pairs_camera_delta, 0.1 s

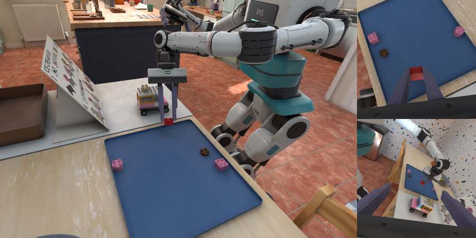R -2 -426 968, 15 80 -59, -85 -20 -49, 128. L -35 -6 712, 3 99 14, -99 5 -14, 30. Camera 1233, 5 -82 -57

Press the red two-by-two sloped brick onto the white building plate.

L: position x=-6 y=-18 z=+13 rotation rx=-0.5 ry=+7.4 rz=+5.1 grip=-30
